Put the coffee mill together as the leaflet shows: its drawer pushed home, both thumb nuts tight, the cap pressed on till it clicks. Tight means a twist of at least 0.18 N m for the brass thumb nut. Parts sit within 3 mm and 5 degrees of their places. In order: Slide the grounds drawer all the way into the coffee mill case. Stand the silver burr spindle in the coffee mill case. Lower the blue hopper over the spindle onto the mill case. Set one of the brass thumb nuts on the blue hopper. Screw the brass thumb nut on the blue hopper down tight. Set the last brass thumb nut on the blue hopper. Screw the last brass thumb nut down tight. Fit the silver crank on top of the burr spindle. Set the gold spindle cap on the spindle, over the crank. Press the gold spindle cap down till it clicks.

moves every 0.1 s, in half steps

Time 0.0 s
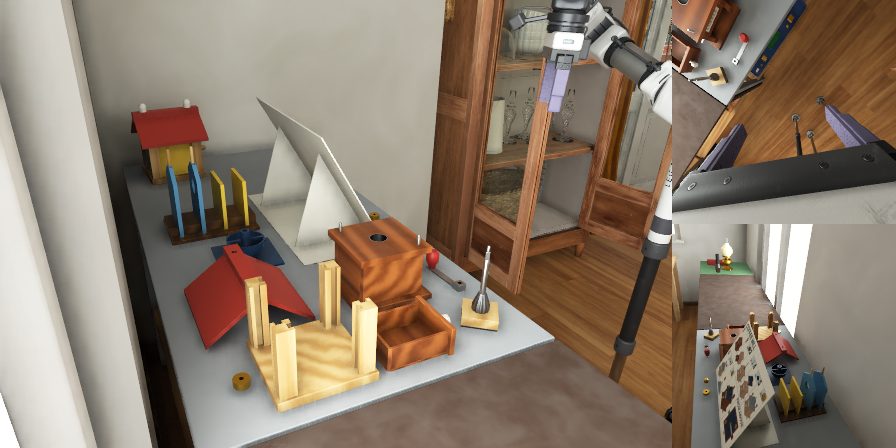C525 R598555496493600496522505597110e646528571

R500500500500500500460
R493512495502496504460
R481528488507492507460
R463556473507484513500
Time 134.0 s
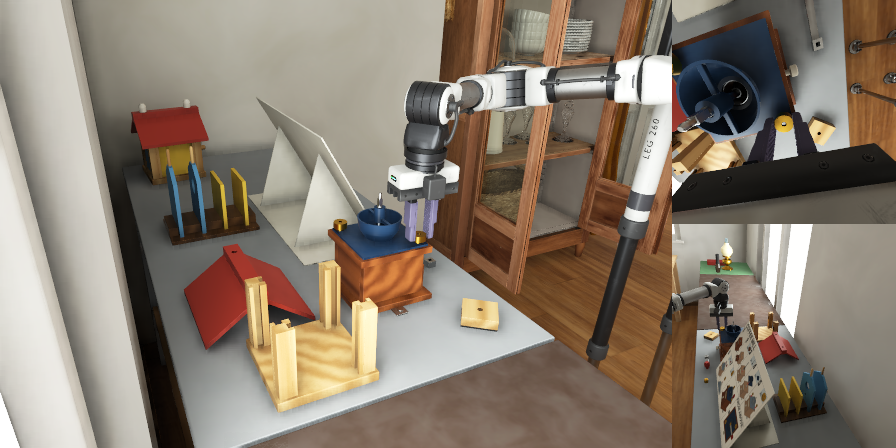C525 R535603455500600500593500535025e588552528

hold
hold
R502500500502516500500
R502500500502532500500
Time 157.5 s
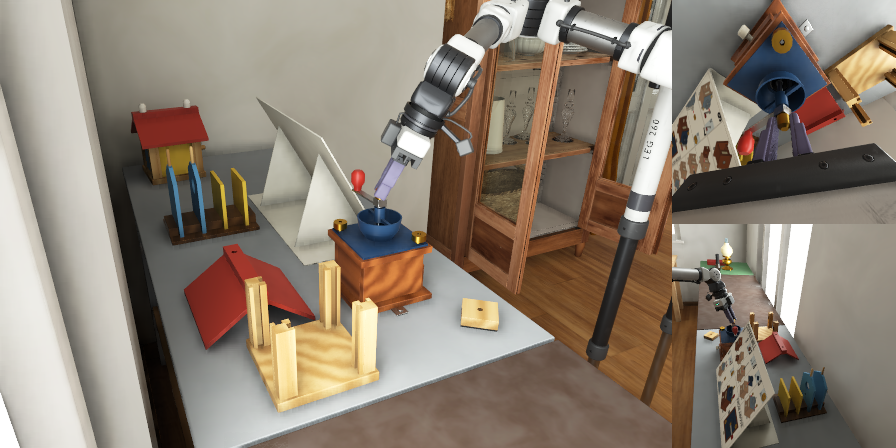C525 R517586461457590504491500400017e593514531

hold
R498496500
R498484500
R496472500
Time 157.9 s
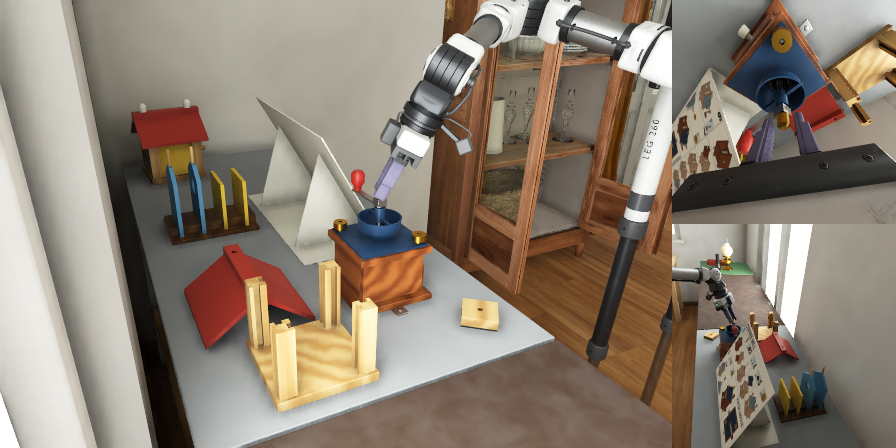C525 R517585461457590504491500400028e593514531

R492468503
R488474503
R492486503
R496496500
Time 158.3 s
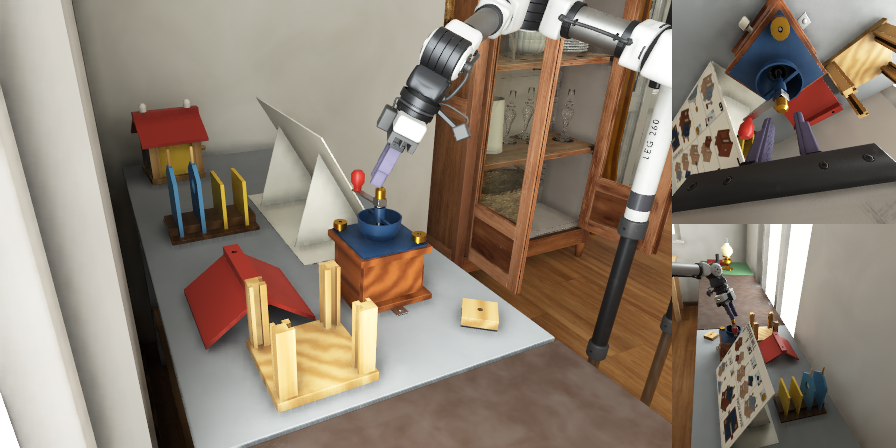C525 R515580462457590504491500400028e594512531

hold
hold
R500500500500500500472
hold
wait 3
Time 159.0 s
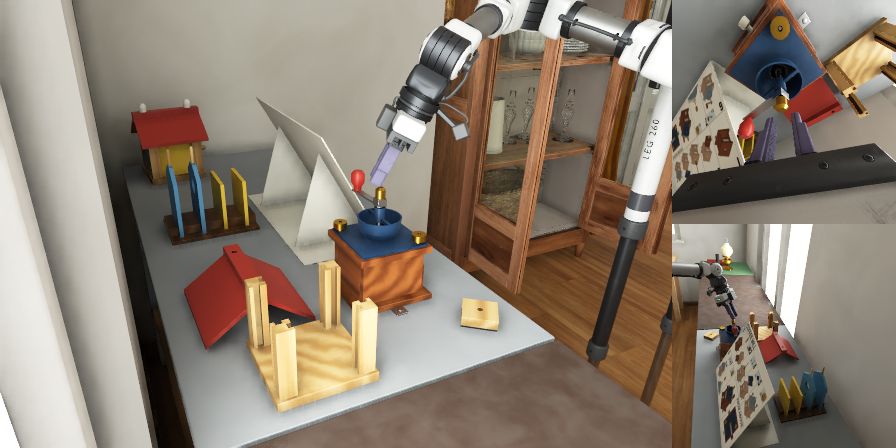C525 R515580462457590504491500400015e594512531

hold
hold
hold
R500502500
R502508500
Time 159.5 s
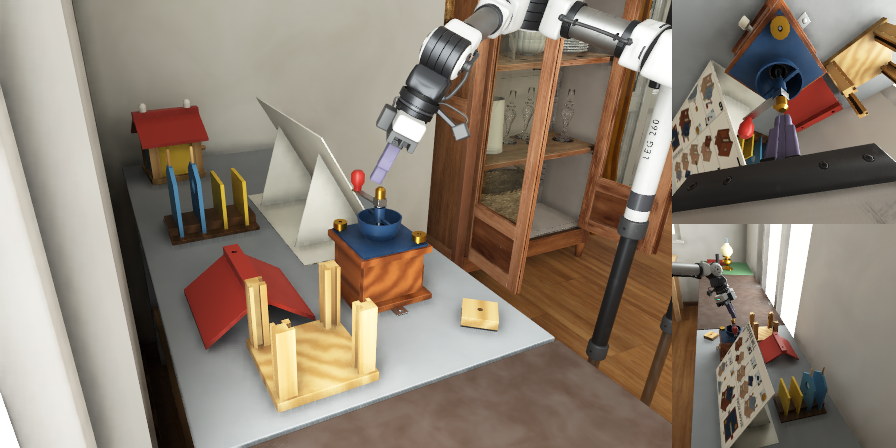C525 R515580462457590504491500400000e594512531

R504514498
R502516498
R498516498
R496520500
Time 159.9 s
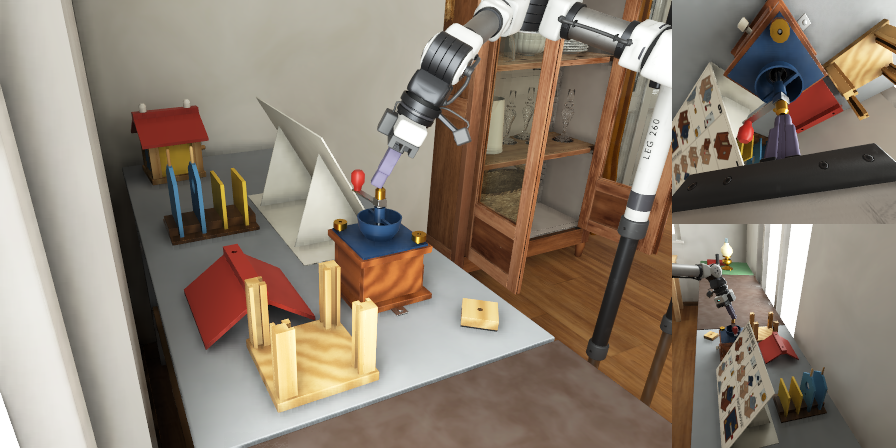C525 R515581461457590504491500400000e593512531

R494524503
R496528502
R496530502
hold
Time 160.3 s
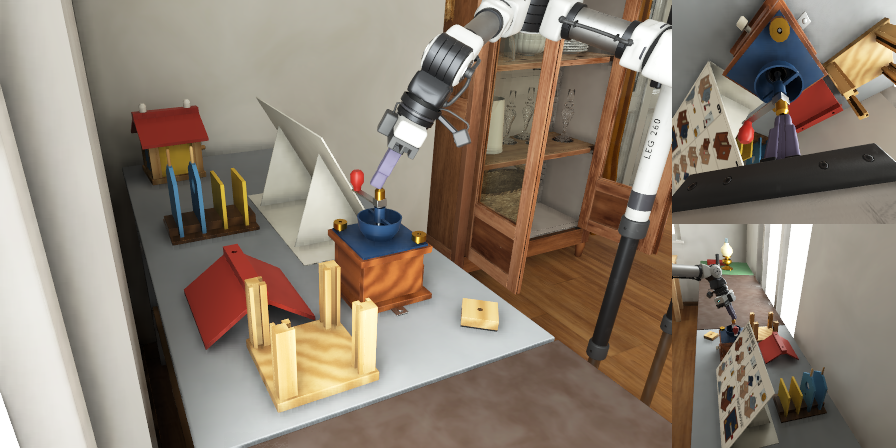C525 R515582461456590504491500400000e593513531

R496528502
R498520500
R498510502
R498498502
R498488502
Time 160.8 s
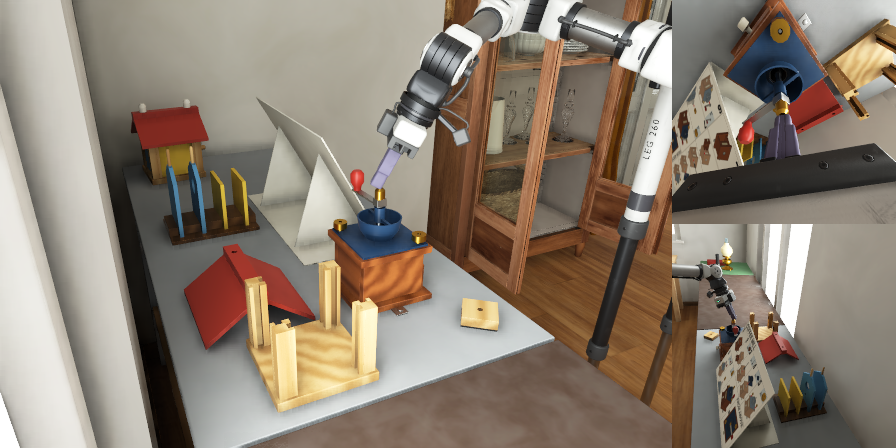C525 R515582462457590504491500400000e593512531

R498486502
hold
R500498500
hold
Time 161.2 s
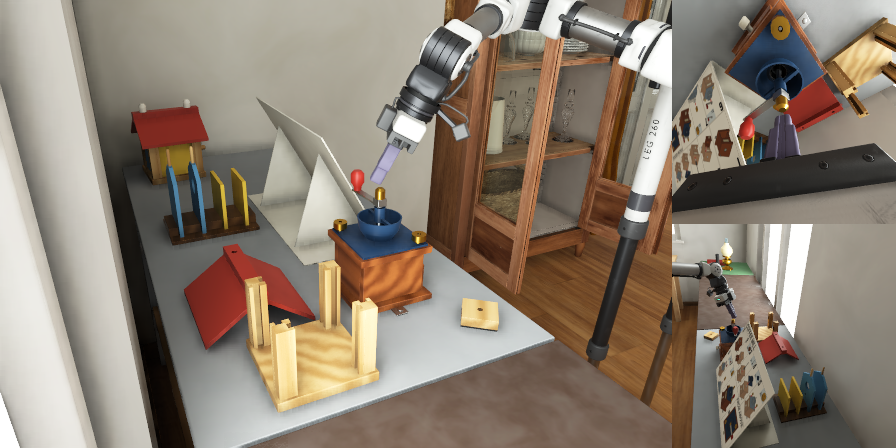C525 R515580462457590504491500400000e594511531

R500500500500500500530
hold
hold
hold
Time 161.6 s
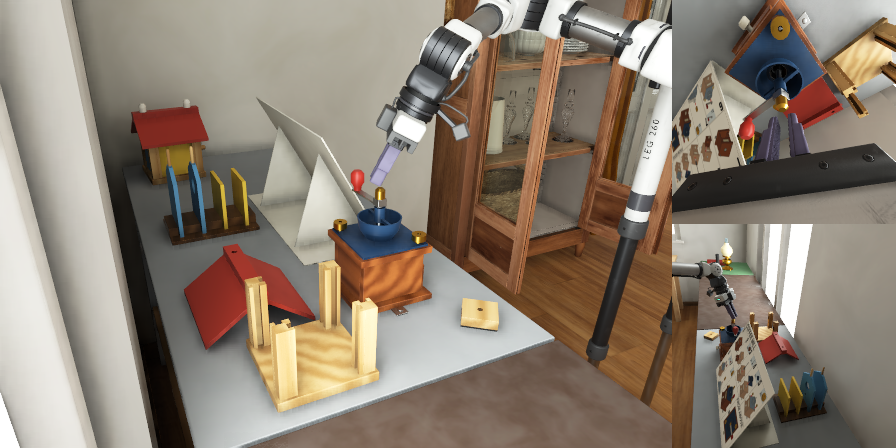C525 R515580462457590504491500400020e594511531

hold
hold
R502502500e500508504
R508512497
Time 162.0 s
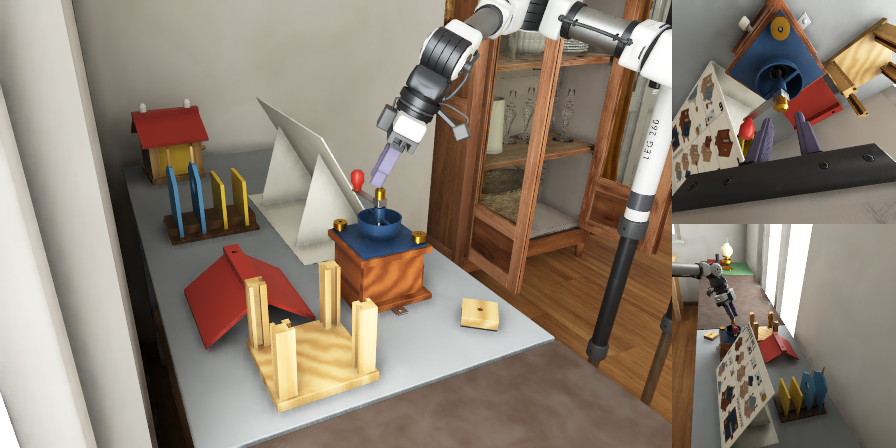C525 R515580462457590504491500400030e594512531

R512524497
R510530497
R506526499
R502516500
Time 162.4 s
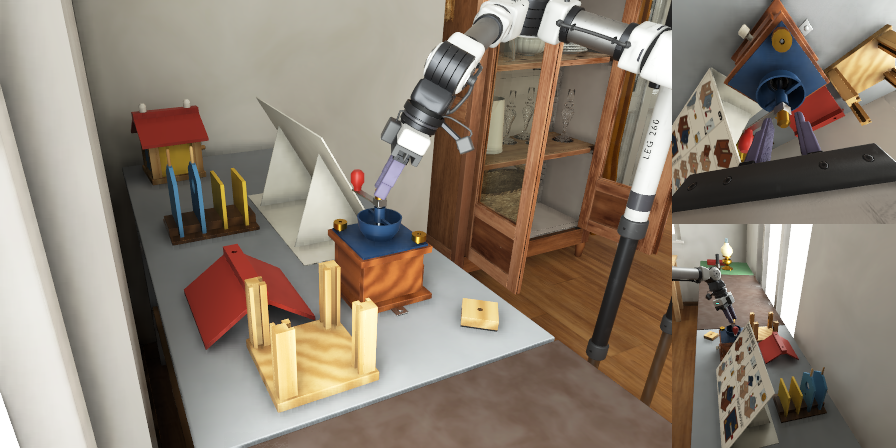C525 R517585461457590504491500400030e593514532

hold
hold
hold
R500500500500500500470
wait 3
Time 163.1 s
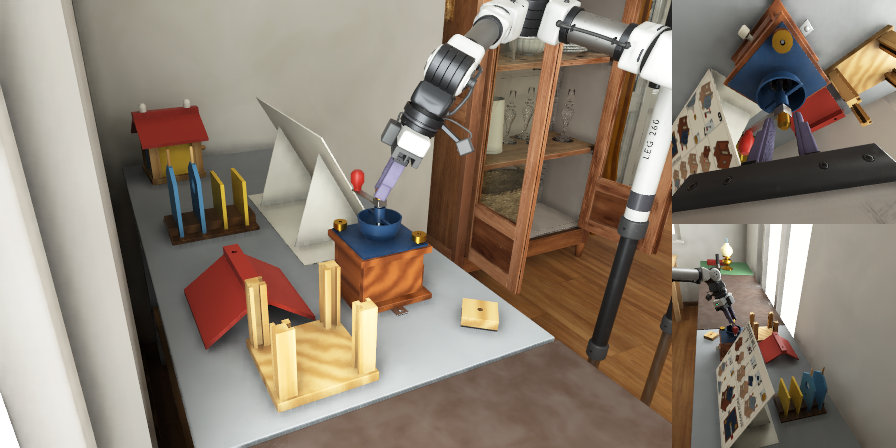C525 R517586461457590504491500400019e593515532

hold
hold
R500496500
R500490500
R498488500
